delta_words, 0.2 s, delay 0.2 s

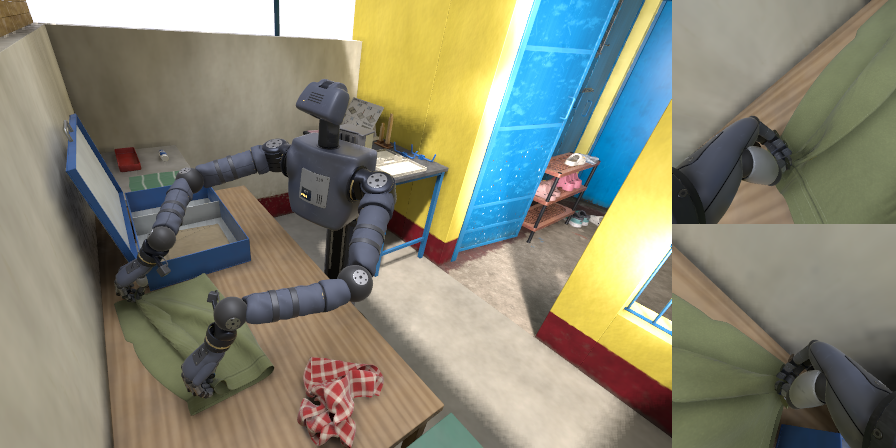R -565 762 749, -9 99 14, -84 0 -55, 0, tips 16 44 123, 20 58 126, 3 58 126, -12 51 122, -27 53 109. L -261 768 487, 14 99 9, 83 -16 54, 0, tips 15 -45 121, 19 -58 126, 5 -54 124, -12 -51 122, -28 -53 109. Base. Camera 806, 4 52 85, 100 -7 0

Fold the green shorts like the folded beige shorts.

R left 2 down 7 near 1 tipaway 0t503525487i500481492m501490495r500500500l500500500 L left 2 down 3 near 1 tipright 1t504477488i500519492m500506497r500500500l500500500 B500500500
